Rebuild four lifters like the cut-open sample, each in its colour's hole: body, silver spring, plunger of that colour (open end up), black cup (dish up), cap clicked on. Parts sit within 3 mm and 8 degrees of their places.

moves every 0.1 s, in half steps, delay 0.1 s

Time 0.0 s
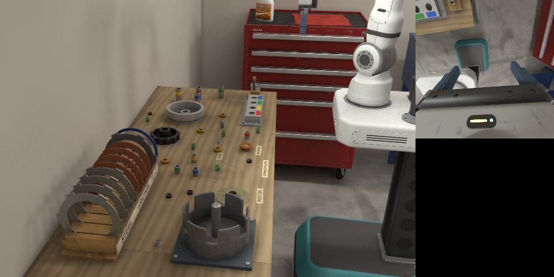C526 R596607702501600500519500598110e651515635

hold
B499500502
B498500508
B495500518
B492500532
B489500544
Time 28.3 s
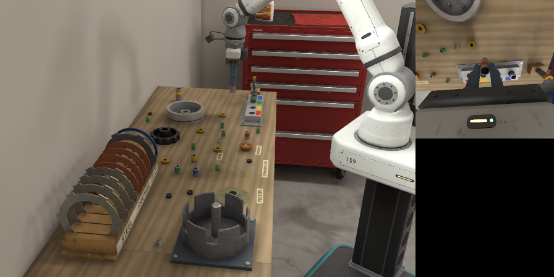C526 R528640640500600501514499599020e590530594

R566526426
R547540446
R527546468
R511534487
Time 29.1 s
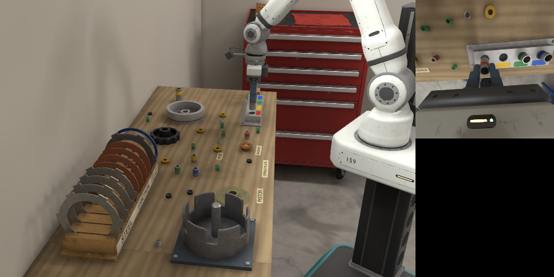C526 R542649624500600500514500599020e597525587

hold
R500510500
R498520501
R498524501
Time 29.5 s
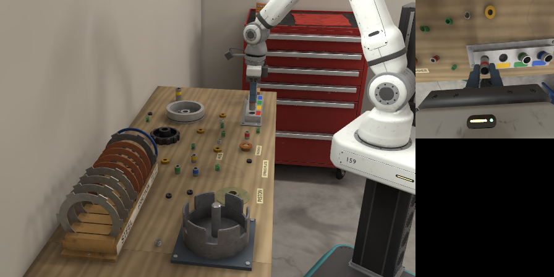C526 R542650625500600500514500599020e597525587

R498520501
R500520500
R500524500
R500526500
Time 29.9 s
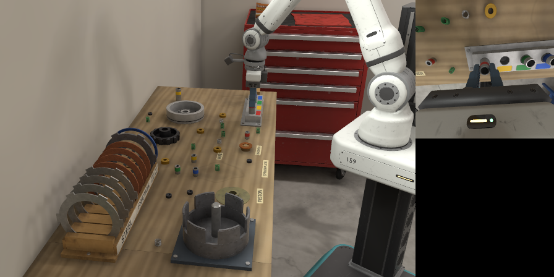C526 R542654625500600500514500599020e594527589

R500522500
R500514500
hold
hold
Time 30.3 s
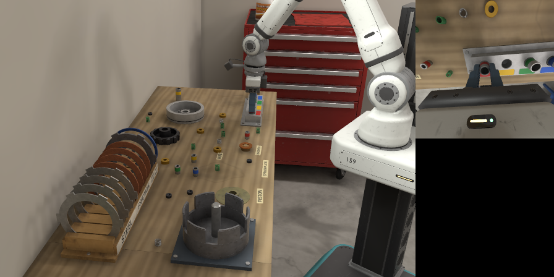C526 R542658625500600500514500599020e591528591

R500500500500500500517
hold
hold
hold
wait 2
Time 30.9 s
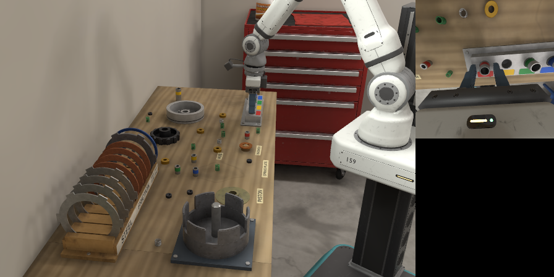C526 R542658625500600500514500599037e591528591

R500496500
R500474500
R495452503
R469446523499500503500
R440458545
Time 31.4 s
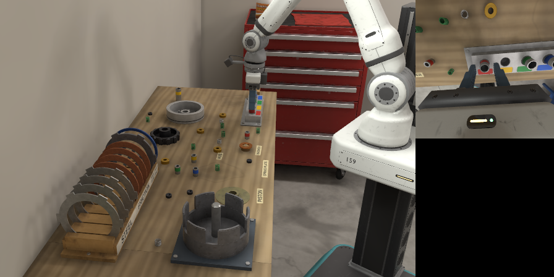C526 R542654625500600500514500599037e594527589

R420478561499500503500
R413490565502500503500
R411498566
R410500567500500504500
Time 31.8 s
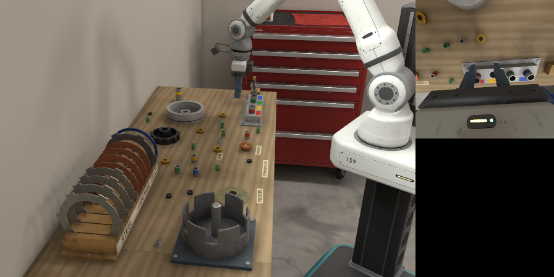C526 R528648635498600500514500599037e588531594

R408502568500500504500
R411500569501500506500
R410500567
R410500567500500504500
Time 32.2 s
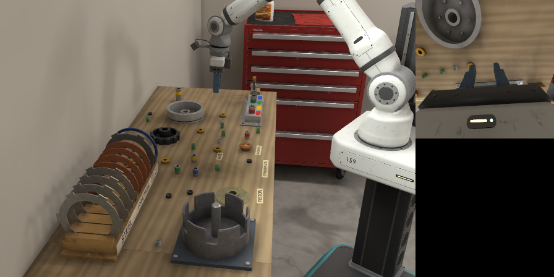C526 R510648648496600500514500599037e577542602

R410500567500500504500
R411500566503500505500
R410502567503500505500
R410506565
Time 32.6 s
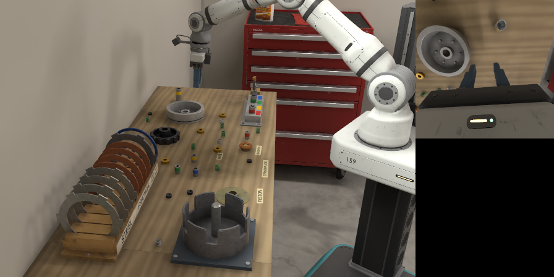C526 R492648662494600501514500599037e566558610

R428518554
R449524539
R474516520
R490506506
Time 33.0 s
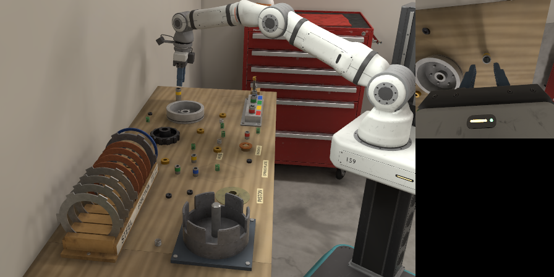C526 R477651672493600501514500599037e556582618

hold
hold
hold
R499520503
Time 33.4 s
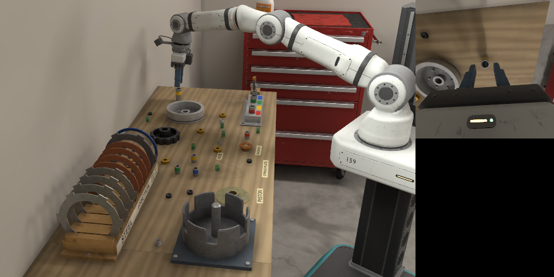C526 R476652673492600501514500599037e555585618

R499538503
R499546503
R500532500
R500516500
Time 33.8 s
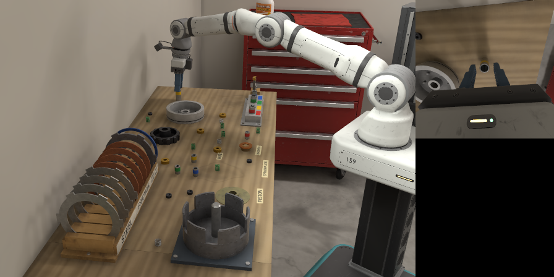C526 R476658674492600501514500599037e555587619

hold
R500500500
hold
hold
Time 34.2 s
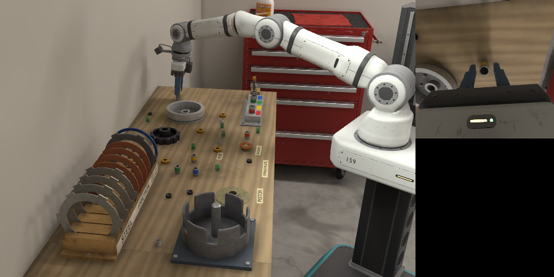C526 R476660674492600501514500599037e555588619

R500498500501500502463
hold
hold
hold
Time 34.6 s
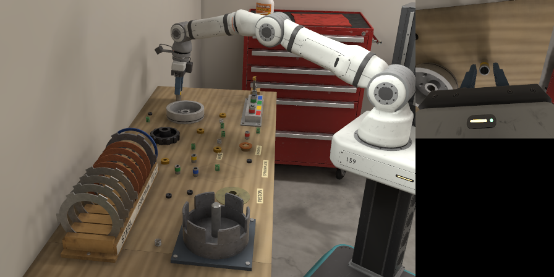C526 R476660673491600502514499599030e555586618

hold
hold
R500486500
R500460500
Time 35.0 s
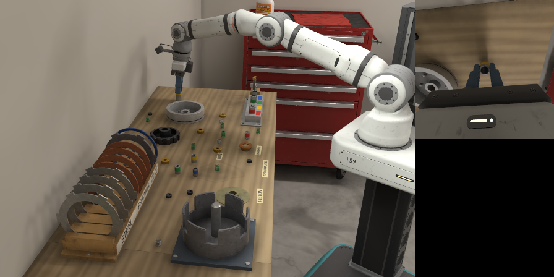C526 R476660673491600502514499599020e555586618

R509428495
R524408486
R548412474
R572438460
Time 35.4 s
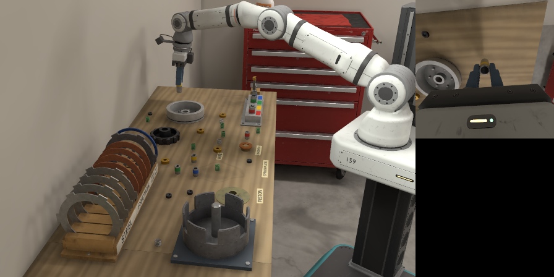C526 R477648672491600502514499599020e557578617

R592466451
R600486445
R604496443
R604502443
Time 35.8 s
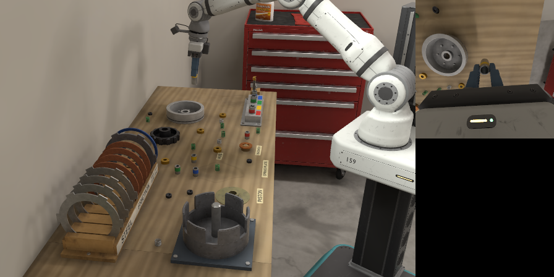C526 R494639664490600502514499599020e570552609

R604500443
R605500442
R605500442
R604500443
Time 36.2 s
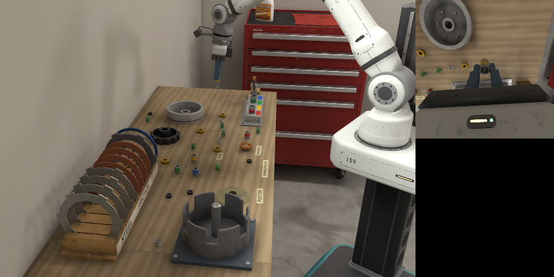C526 R515639653491600502514499599020e584536601

R602506444
R600516445
R587530451
R560546467
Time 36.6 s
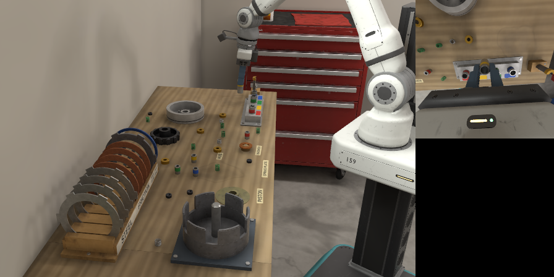C526 R533640643491600502514499599020e597526593

R532546483
R510528494499500498500
R503508498
hold
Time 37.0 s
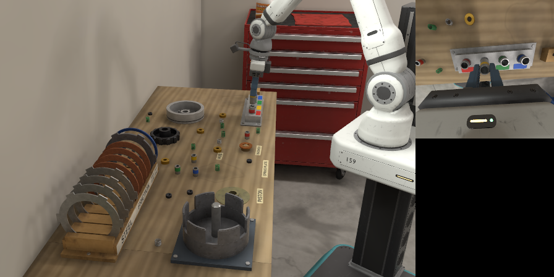C526 R544649637491600502514500599020e599525592

hold
R498508501
R500518500
R499524498
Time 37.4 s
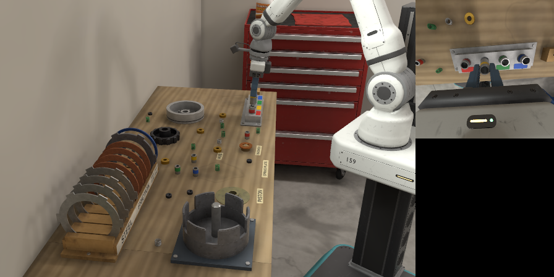C526 R544649637491600502514500599020e599526592

R500522500
R500522500
R500524500
R500524500
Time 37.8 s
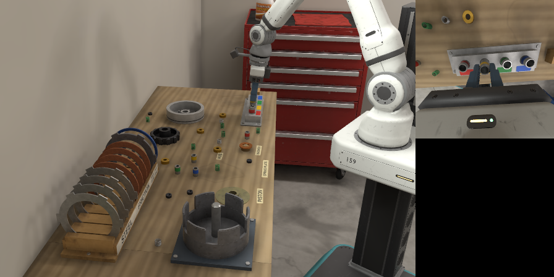C526 R544654637491600501514500599020e596527594

R500522500
R500514500
hold
hold
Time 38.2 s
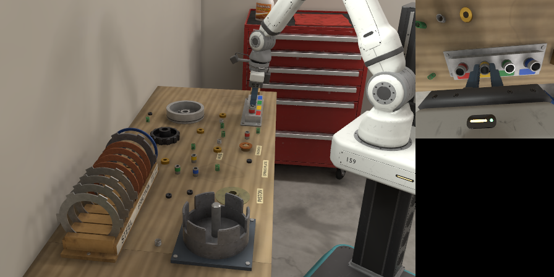C526 R544658637491600501514500599020e594529596

R500500500500500500511
hold
hold
hold
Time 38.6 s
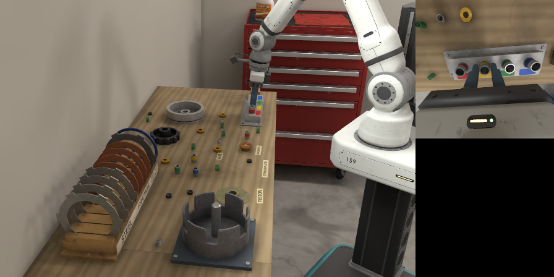C526 R544658637491600502514500599030e594529596

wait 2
R500486500
R500460500
R481446491
R448450470498500497500
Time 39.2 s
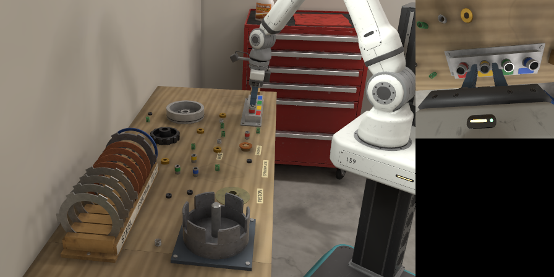C526 R544655637491600501514500599031e596528595

R417470454499500494500
R404486448499500494500
R406508447499500494500
R410530451499500494500
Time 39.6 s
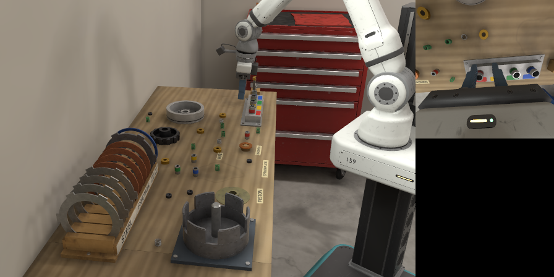C526 R530648630494600501514500599031e592528590

R428552461499500494500
R458562476499500494500
R484550489
R495526496
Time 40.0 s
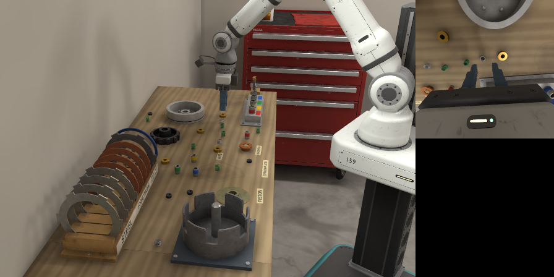C526 R516656621500600501514499599031e578536590

hold
hold
hold
R498518501
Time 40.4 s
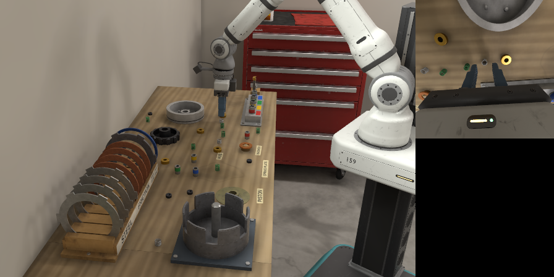C526 R516660621500600500514500599031e576537590

R498534501
R499538498
R500528500
hold
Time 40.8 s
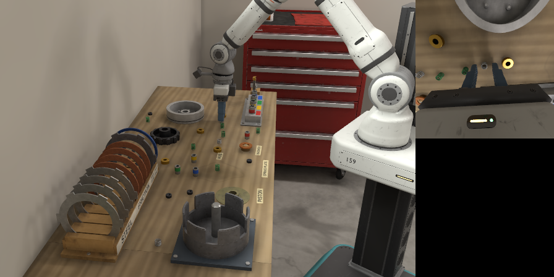C526 R515665621500600500514500599031e574540592

R500504500
hold
hold
hold
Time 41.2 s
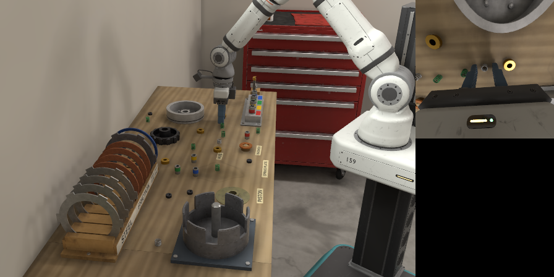C526 R515667621500600500514500599031e573540592

R500500500500500500469
hold
hold
hold
hold
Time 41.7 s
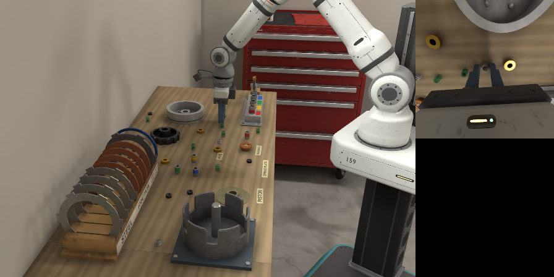C526 R515667621500600500514500599017e573540592

hold
R500488500
R500466500
R505438501
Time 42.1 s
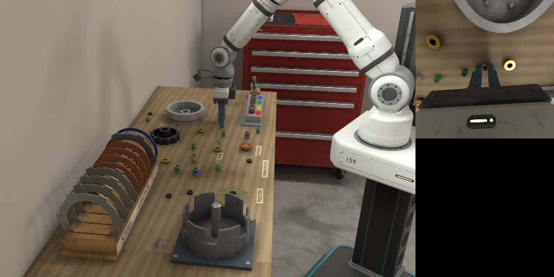C526 R515666621500600500514500599012e573540592

R511416503
R533416504
R558430508
R583456511
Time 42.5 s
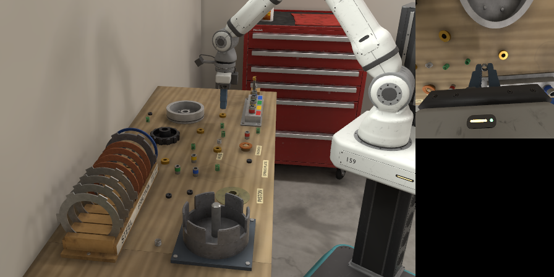C526 R518652621499600501514500599012e582533589

R597480515
R593496512
R578500510
R550500505
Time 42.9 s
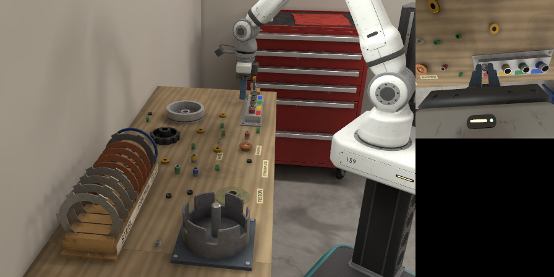C526 R536646624499600500514500599012e595526587

R523500503
hold
hold
R500500500
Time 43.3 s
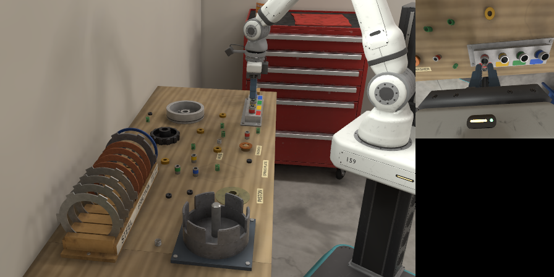C526 R542646625500600500514500599012e598524586

R500502500
R500514500
R500526500
R501530502
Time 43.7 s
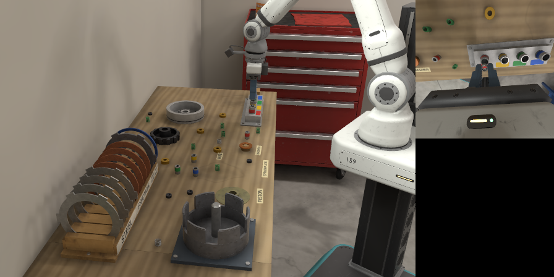C526 R542648625500600500514500599012e598524586

R502526499
R500522500
R500518500
R500512500
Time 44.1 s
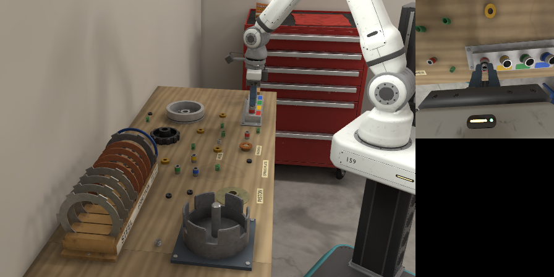C526 R542653625500600500514500599012e595526588

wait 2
R500500500
hold
R500500500500500500518
hold
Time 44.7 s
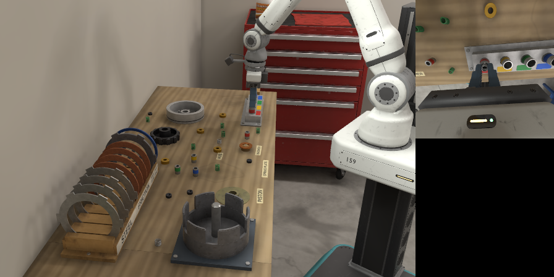C526 R542654625500600500514500599012e594527589

hold
hold
hold
hold
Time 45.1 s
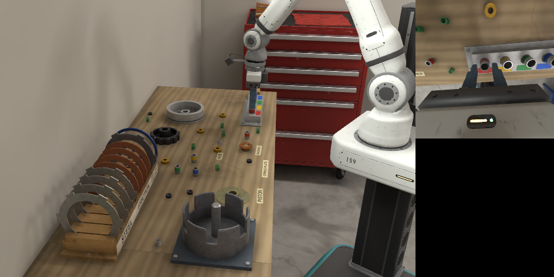C526 R542654625500600500514500599030e594527589

R496488493
R488468484
R471460459
R451472429
R434488409
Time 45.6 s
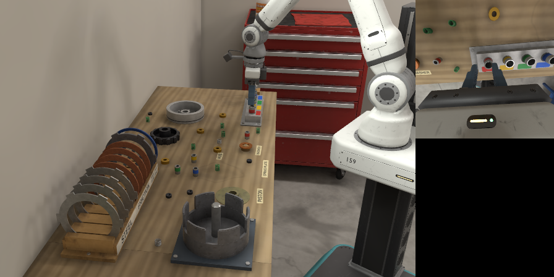C526 R540649621500600500514500599030e596525586

R429496400
R431500399
R431502399
R430512402
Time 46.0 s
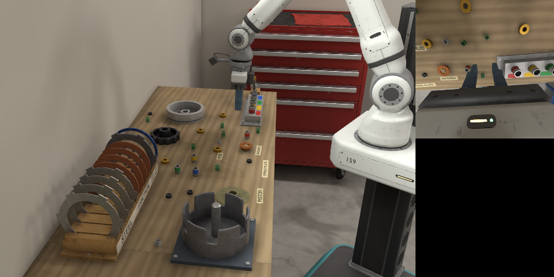C526 R527648602500600501515499599030e591525578

R433528407
R446548425497500499500
R467562452
R485554479
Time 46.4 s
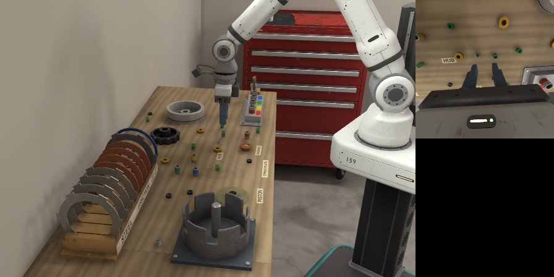C526 R514653584500600501514499599030e581530572

R497530495
hold
hold
hold
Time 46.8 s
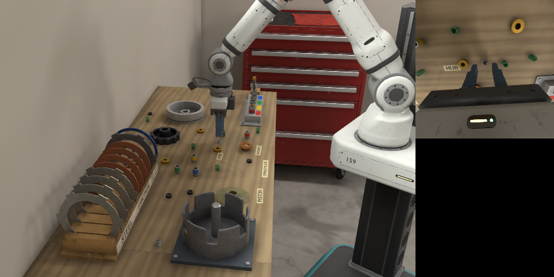C526 R512660581500600500514500599030e575534571

hold
R500518500
R498534501
R498538501
R498528501
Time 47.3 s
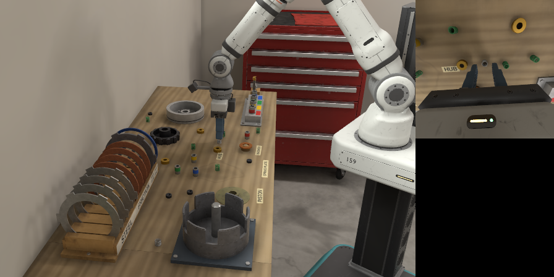C526 R512663581500600500514500599030e573535572

hold
hold
R500500500
hold
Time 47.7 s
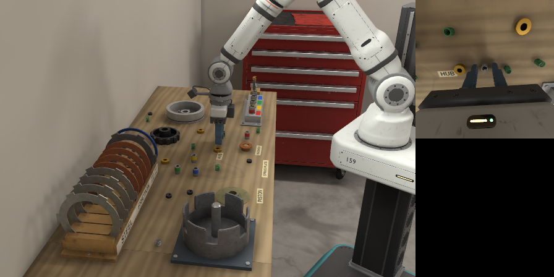C526 R512667581500600500514500599030e571537572

hold
R500500500500500500470
hold
hold
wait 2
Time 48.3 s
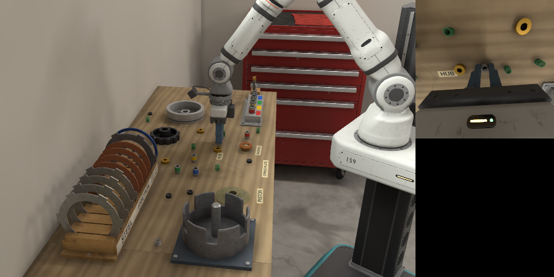C526 R512667581500600500514500599014e571537572

hold
R500486500
R500462500
R504434507
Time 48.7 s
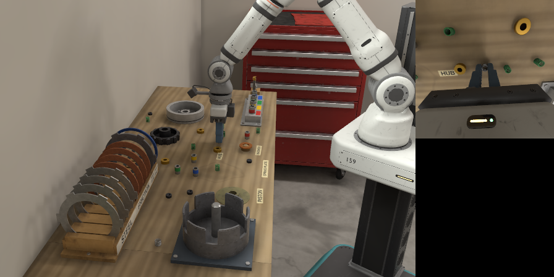C526 R512665581500600500514500599012e572536572

R510414517
R523416540
R538434564
R550462584
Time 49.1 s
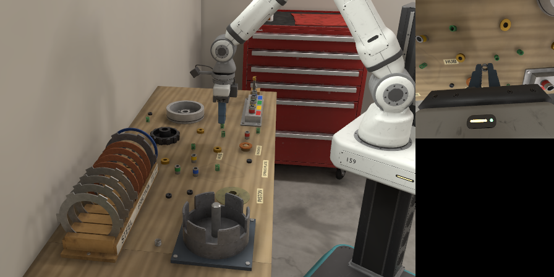C526 R515650586500600500514500599012e581530572

R553482594
R556494595
R556500595
R556500595
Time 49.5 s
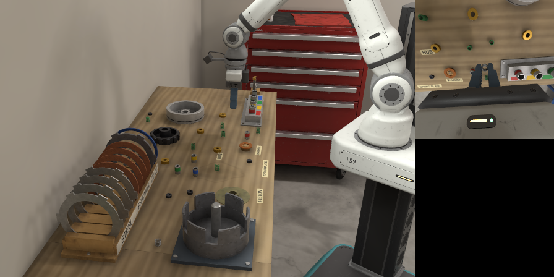C526 R526646605500600499514501599012e590526578

R555500597
R555500597
R555500597
R551500586
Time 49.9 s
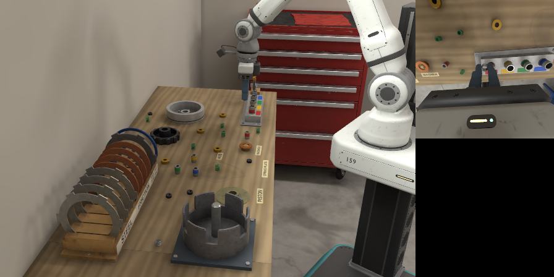C526 R536646624500600499514501599012e594526586

R542500571
R527500547
R513500522
hold
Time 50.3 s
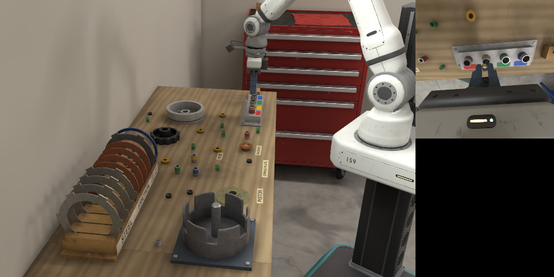C526 R544646637500600499514501599012e597526592

R500500500
hold
R498502501
R500514500
R500526500
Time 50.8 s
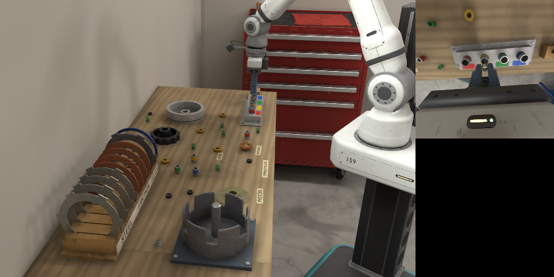C526 R544646637500600500514500599012e597526592

R502530499
R500524500
R502522499
R500520500
